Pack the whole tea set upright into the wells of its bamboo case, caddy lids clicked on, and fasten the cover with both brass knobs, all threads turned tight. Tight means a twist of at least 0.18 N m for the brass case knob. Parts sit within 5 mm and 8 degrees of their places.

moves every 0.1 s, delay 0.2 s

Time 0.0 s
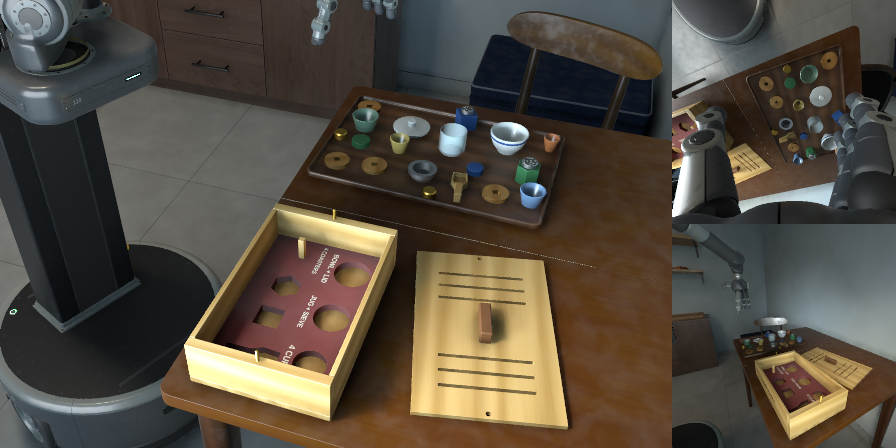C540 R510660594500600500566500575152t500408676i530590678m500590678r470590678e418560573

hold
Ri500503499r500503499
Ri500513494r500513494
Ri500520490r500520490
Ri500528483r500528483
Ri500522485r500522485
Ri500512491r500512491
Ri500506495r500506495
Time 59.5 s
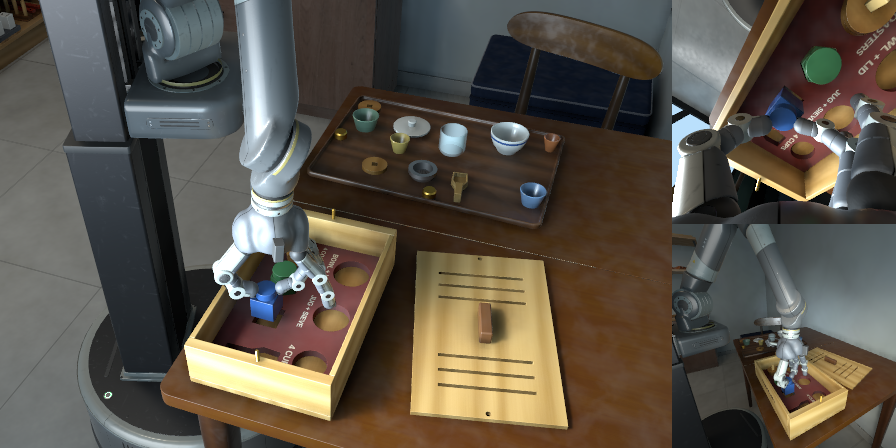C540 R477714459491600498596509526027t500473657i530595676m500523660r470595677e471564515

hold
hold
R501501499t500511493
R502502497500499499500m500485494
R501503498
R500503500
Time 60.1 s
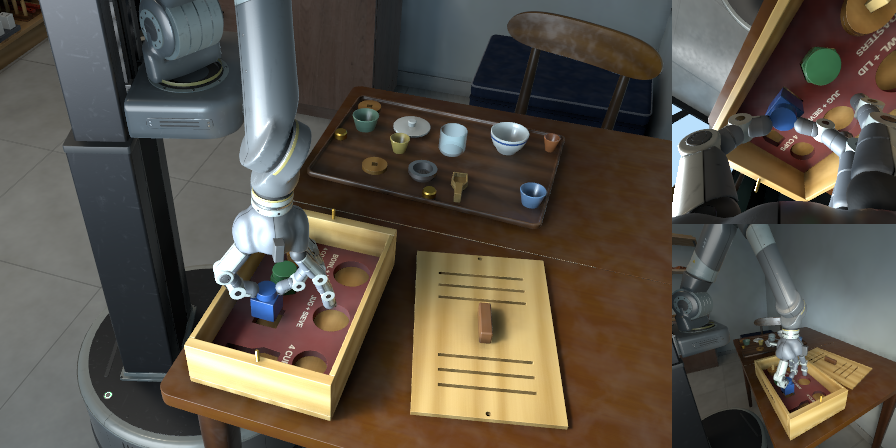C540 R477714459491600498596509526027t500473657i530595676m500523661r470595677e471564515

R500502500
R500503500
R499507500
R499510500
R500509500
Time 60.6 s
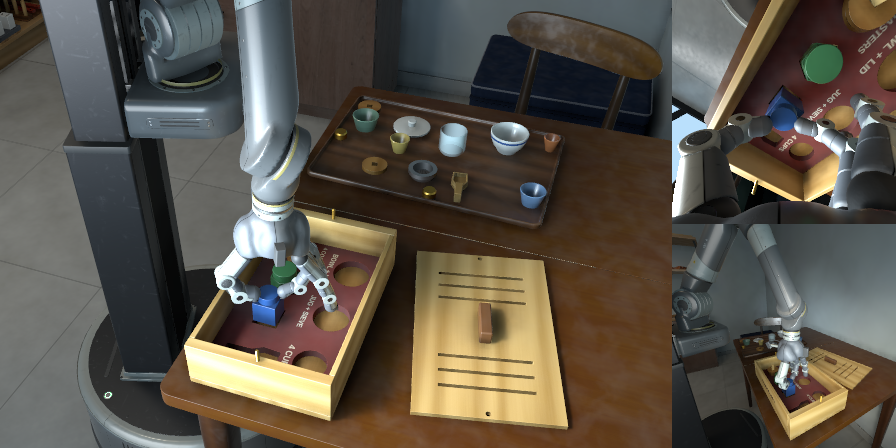C540 R478716458492600498596508527027t500474657i530595676m500523661r470595677e471565513

R501506500
hold
hold
hold
Rt500508496m500489496
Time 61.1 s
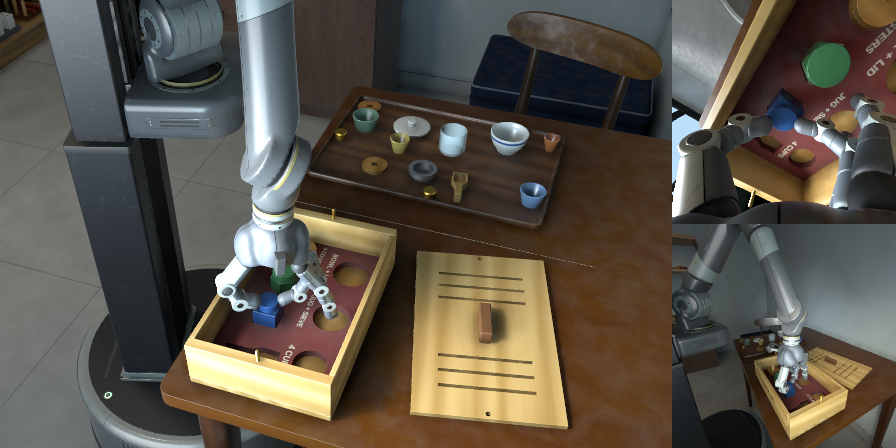C540 R478720458492600498596508527027t500474657i530595676m500523661r470595677e472567511

Rt500503499m500496499
Rt500499500m500501500
Rt500498500m500502500
Rt500496500m500503500
Rt500495500m500504500
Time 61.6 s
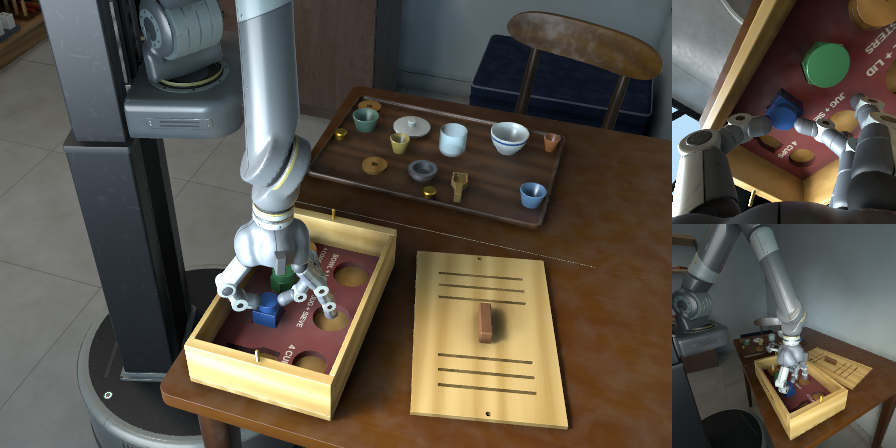C540 R478720458492600498596508527028t500473657i530595676m500524661r470595677e472567511

Ri500514493m500505499r500514492
Ri500517491r500522487
Ri500517490r500523486
Rt500500501i500516489r500516489
R500499500i500513490r500509492
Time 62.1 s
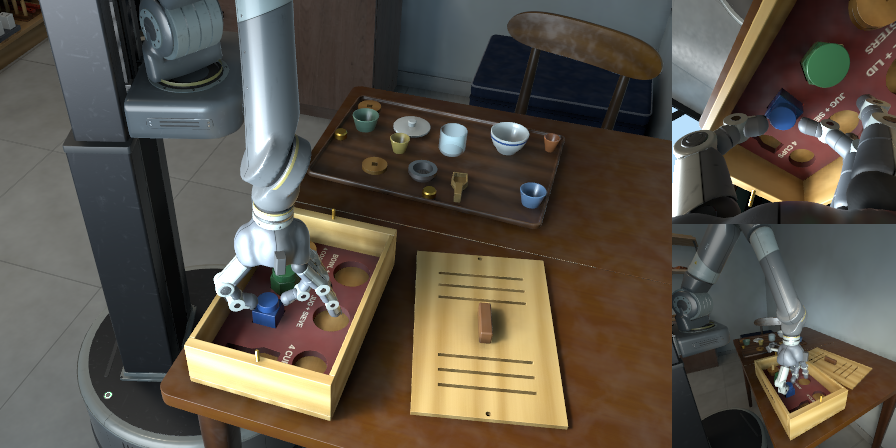C540 R478720458492600498596508527038t500468657i530605671m500529660r470606671e472567511

R500490500i500510492r500505495
R500480500r500503497
R499471500500500498500r500503497
R499467500501500496500r500503497
R499472500502500495500i500501499r500503497
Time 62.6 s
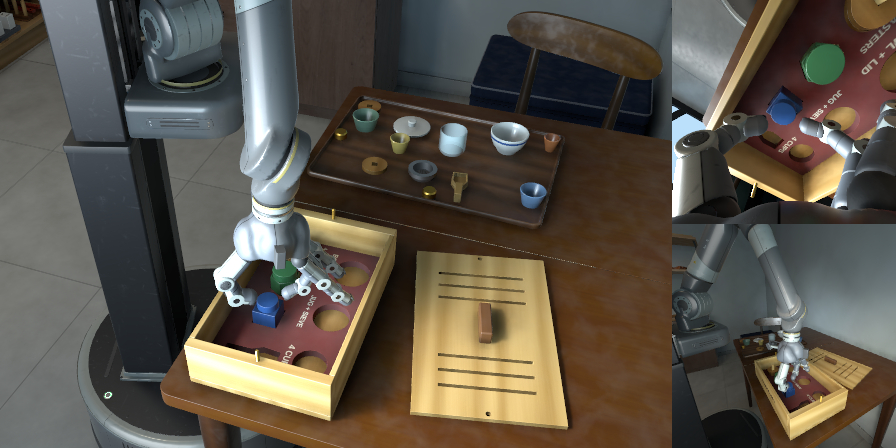C540 R478716458492600498596508527039t500468658i530623658m500530660r470619662e471565514

R499481500502500495500r500503497
R500491499r500507494
hold
Rr500508493
Rr500503497
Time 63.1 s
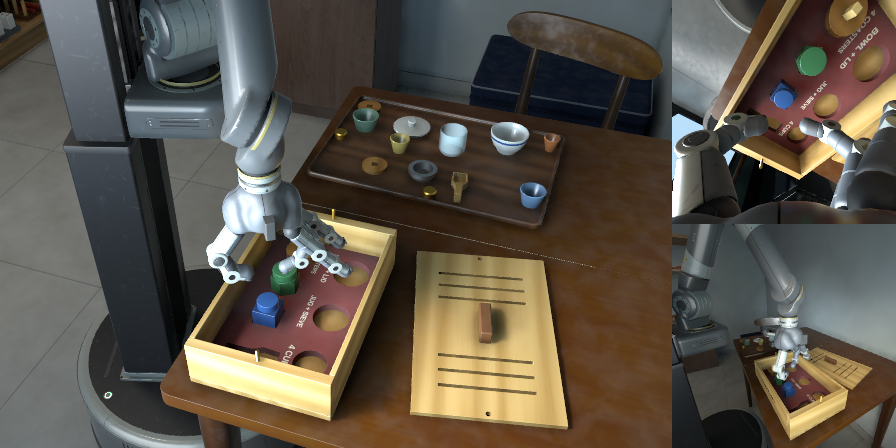C540 R477703458500600500596500528039t500468658i530625657m500530660r470618663e461558520

hold
Rt500493507i500495504m500507507r500495504
Rt500477517i500485512m500525517r500485511
Rt500456519i500474517m500546518r500474517
Rt500449512i500471517m500550510r500472517
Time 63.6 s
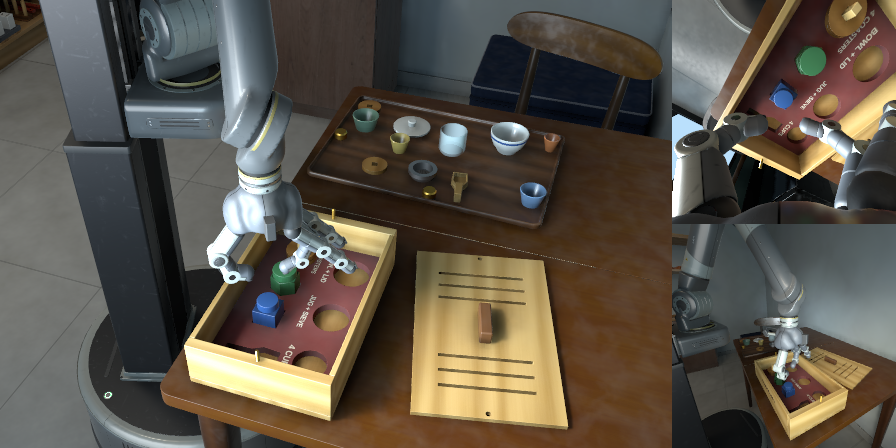C540 R478703458500600500596500528041t500467659i530624658m500531662r470624658e461558519

Rt500464504r500480511
Rt500480498r500489505
Rt500491497m500505499
hold
R500498501t500501498i500495500m500496499r500496500
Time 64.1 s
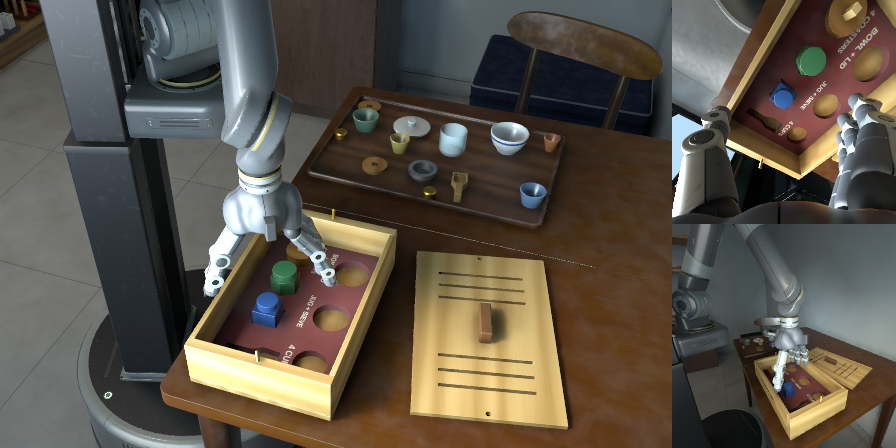C540 R477703458500600500596500528152t500412678i530592677m500588679r470592677e461558519

R502490503500501500500t500510499i500487500m500488500r500488500
R507482507500503500500t500511500i500488500m500489500r500488500
R518479519500508500500t500510500i500489500m500489500r500489500
R528481531500513500500t500508500i500488500m500489500r500489500
R536488540500516501500t500507500i500488500m500489500r500489500
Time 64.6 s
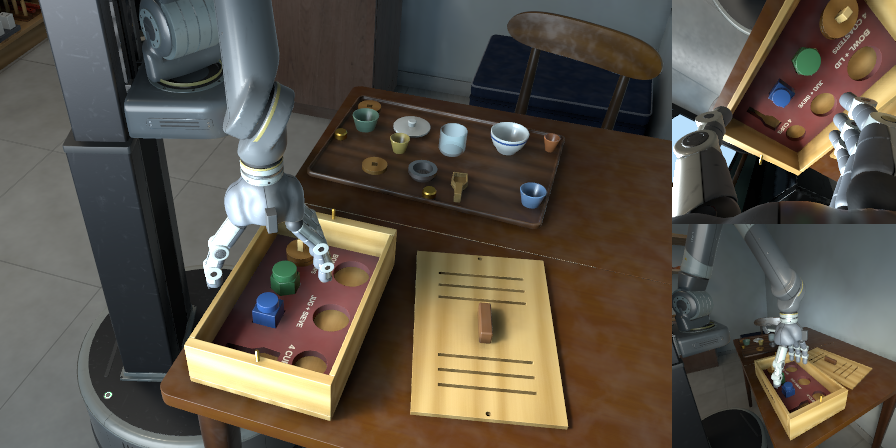C540 R479699460500600500597500525139t500417676i530580678m500580678r470580678e460556523

R540496544500517501500t500506500i500489500m500489500r500489500
R542501545501518501500t500506500i500488500m500489500r500489500
R541503544501519500500t500507499i500489500m500489500r500489500
R541504545501519500500t500508499i500495500m500496500r500496500
R541503545501519500500t500509499i500496500m500496500r500495500
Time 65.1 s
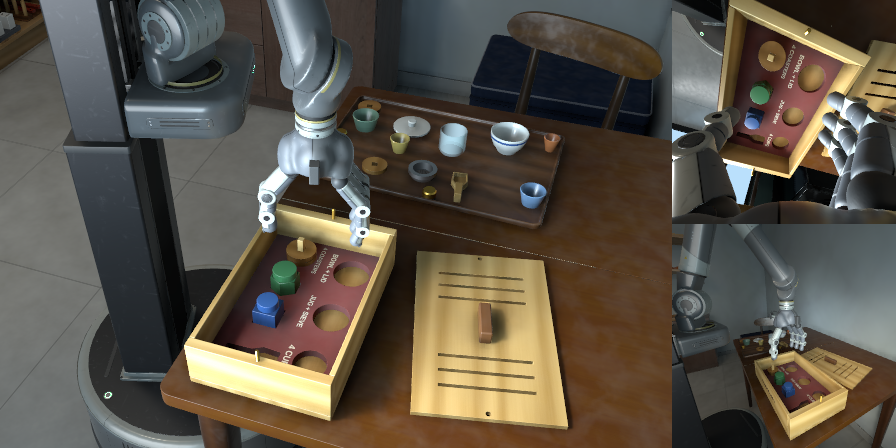C540 R498694481498600500600502496113t500427677i530563678m500563678r470564678e461553537

R541503545500519500500t500510500m500497500
R541503544500518500500t500501500m500498500r500498500
R541503544501518500500t500511501i500492500m500492500r500492500
R541503544501519500500t500504500i500499500m500499500r500499500
R541503545501519500500t500506500i500498500m500498500r500497500
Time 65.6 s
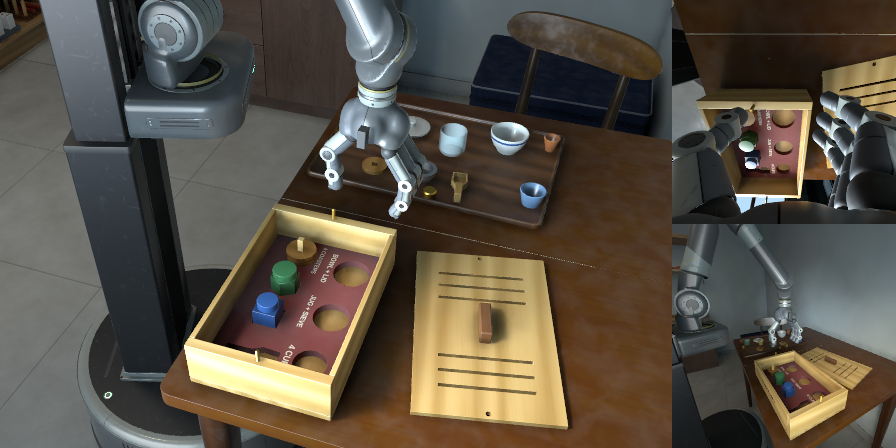C540 R520696506497600500592502461095t500438676i530556678m500556678r470556678e468554545

R541504545501518500500t500501500i500503500m500502500r500503500
R541504544501518500500m500502500r500502500
R541503544501518500500
R540503545501518499500
R541503545501519499500
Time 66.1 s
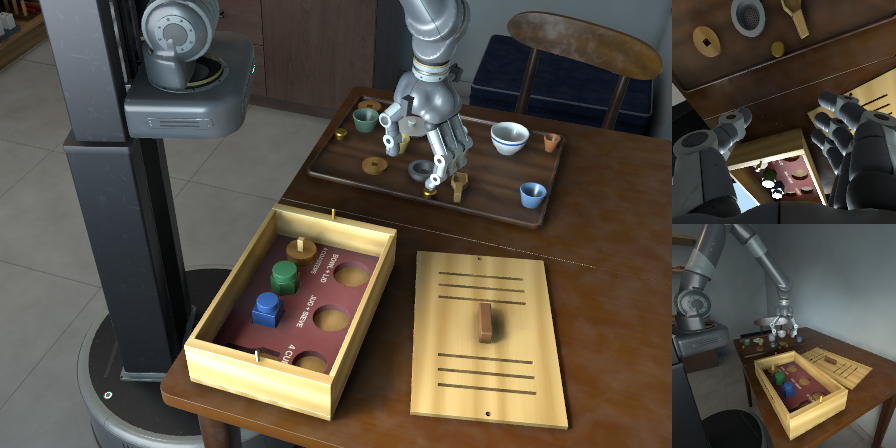C540 R543698531496600502572504431088t500443676i530554678m500554678r470554678e481558555

R541503544501519500500
R541503544501518500500
R541504544501518499500
R541503544501518499500
R540504544501518499500
